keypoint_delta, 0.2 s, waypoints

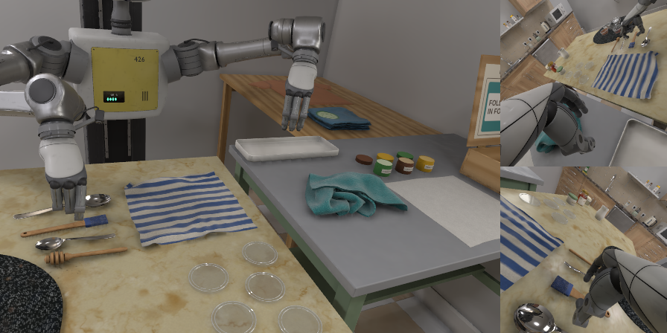R -294 451 634, 0 100 0, 49 0 -87, 21, tips 15 24 123, 17 76 124, 7 47 81, -11 43 71. L 140 304 931, 1 100 8, 11 -8 99, 48, tips 13 -19 134, 25 -82 135, 7 -83 135, -11 -83 132. Base. Camera 1245, 6 44 90, 99 -13 0

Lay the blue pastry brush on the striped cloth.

R499523500504500493498500505t501505500i500495500m500500500r500500501 L500500499501500506500501497t500500500i500500500m500500500r500500500
